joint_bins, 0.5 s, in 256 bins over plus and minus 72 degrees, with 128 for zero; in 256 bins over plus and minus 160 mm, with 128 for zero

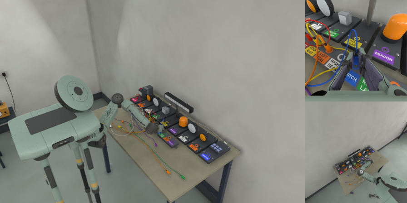R joints -38 111 98 124 -53 -97 63, 773 -57 60, 72 41 -55, 50 -87 1, 12. Torso joints 616. Base. Camera -170 -1246 1301, 49 68 -55, 81 -59 -1

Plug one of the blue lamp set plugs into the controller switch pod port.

128 128 127 130 127 126 127 1 128 128 128 128
